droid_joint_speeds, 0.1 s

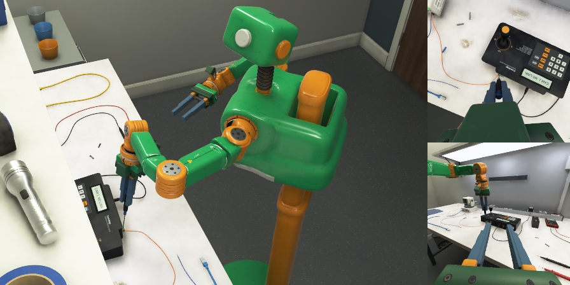R joints 29 78 -64 128 2 22 -122, 316 -40 187, 32 94 -10, 94 -33 -9, 35. L joints 105 70 -103 117 -98 96 -62, 335 306 135, 7 24 -97, 95 -31 -1, 12. Torso joints 781. Camera -225 1249 1353, 23 -70 -68, -94 -35 4

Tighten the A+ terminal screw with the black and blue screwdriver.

[-0.01, 0.00, 0.00, 0.00, 0.01, 0.00, -0.01, 0.56, -0.07, 0.05, 0.09, 0.10, -0.05, 0.04, 1.50, 1.00, 0.000]
